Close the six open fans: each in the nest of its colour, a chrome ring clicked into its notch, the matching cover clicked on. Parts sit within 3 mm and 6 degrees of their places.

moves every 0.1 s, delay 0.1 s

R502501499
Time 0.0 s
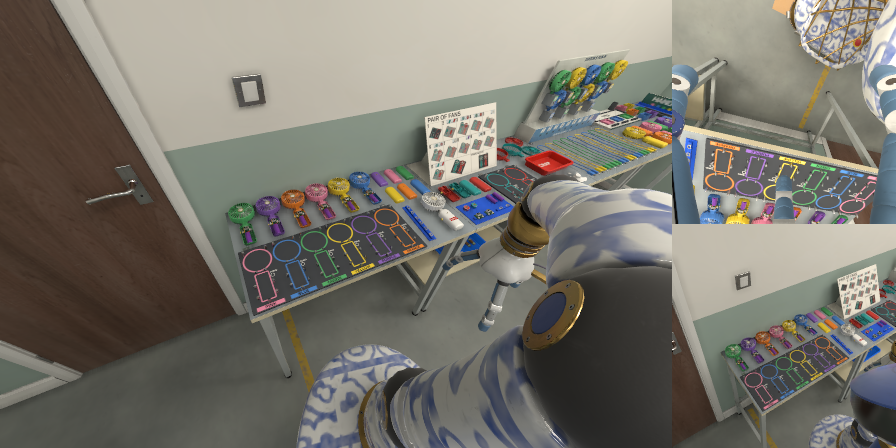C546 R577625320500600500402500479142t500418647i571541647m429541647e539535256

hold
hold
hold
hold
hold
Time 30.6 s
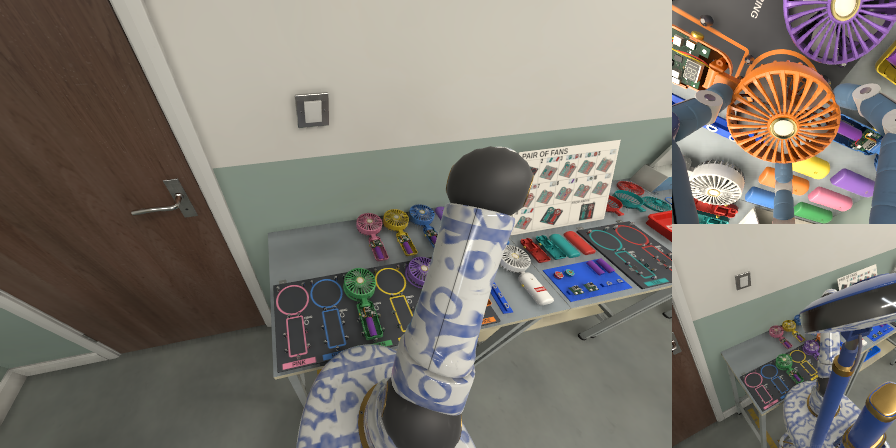C547 R590663368500600501479499598090t500446646i546526647m455526646e549555311

R499504498500500500500
hold
R500500499
R500500499
R500505500
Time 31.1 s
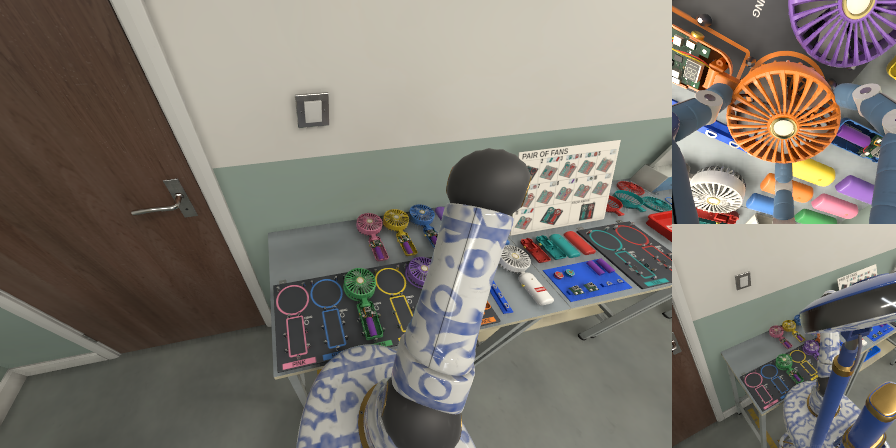C547 R591666368500600500479500598090t500446646i546526646m455526646e549556312

R501510500
R501513500500499500500
R501514500
R500512499
R500509498t500512500i483491498m517490498
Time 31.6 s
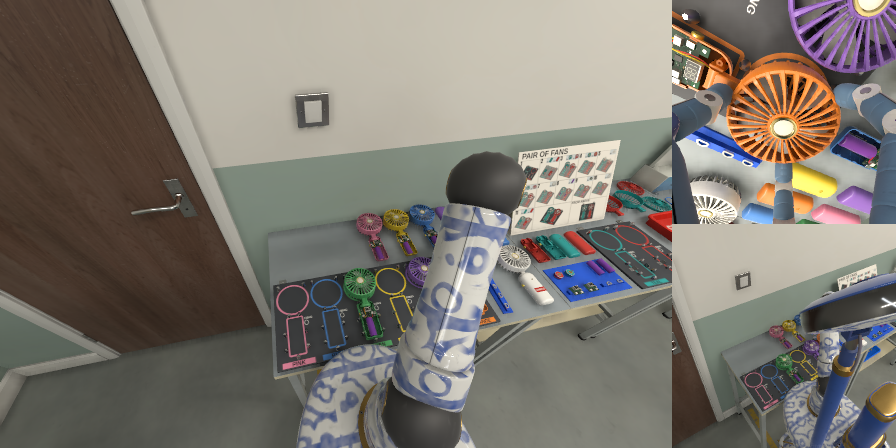C547 R592672368500600500479500598090t500446646i546526646m455526646e551558315

R500505498t500504500i494497500m506497500
Rt500499500i501500500m499500500
Rt500499500i501501500m499501500
Rt500498500i502501500m499501500
R501501498t500498500i502501500m498501500
Rt500495500i505503500m495503500
Rt500496500m495503500
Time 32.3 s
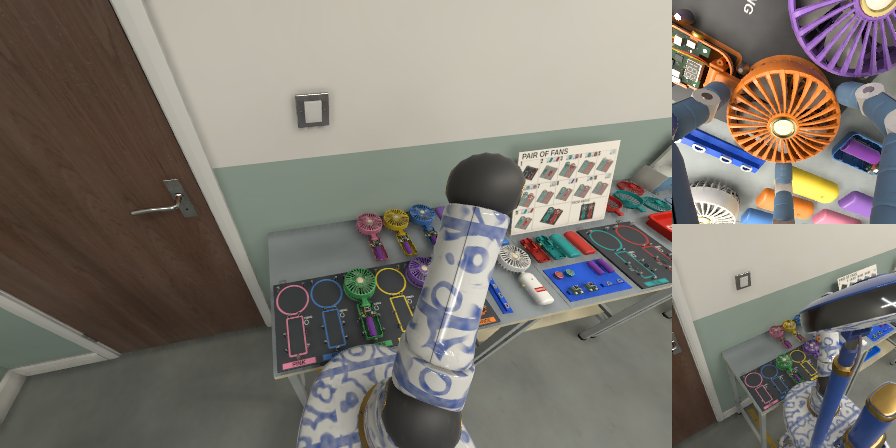C547 R592674368500600500479500598095t500443646i548527647m453527647e551559316

Rt500498500i503502500
hold
hold
hold
R500493499
R497486501
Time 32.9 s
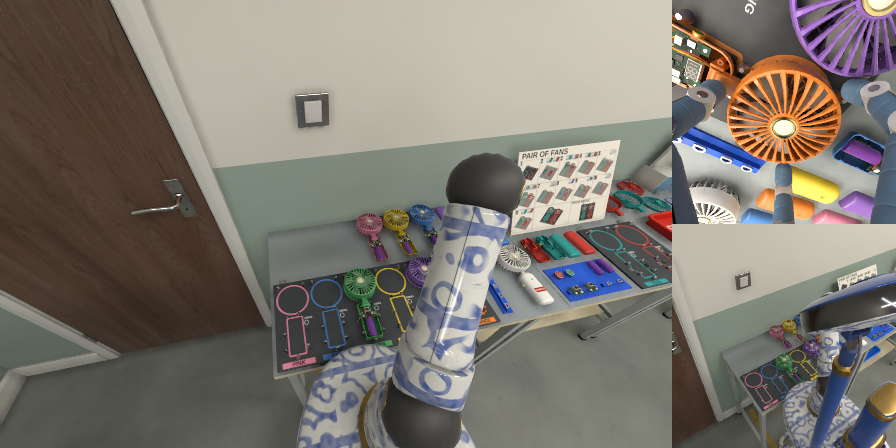C547 R592674368500600500479500598104t500440646i552530647m448530647e551559316

R487482508
R477482516t500499500i501501500m499501500
R466488524
R460495529e477514521
R458500530t500499500e477518523
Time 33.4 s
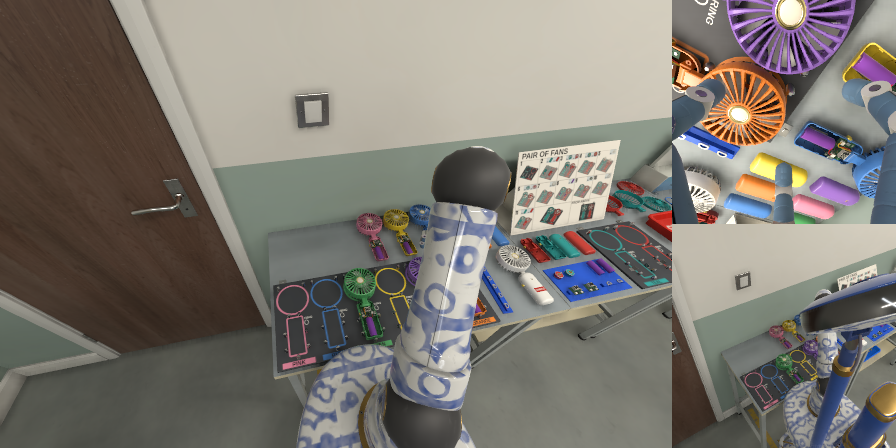C547 R580666377500600500479500598105t500439647i552530647m447530647e545557315

R457501530e479519523
R457500531e480521523
R457500531
R457500530
R457500530
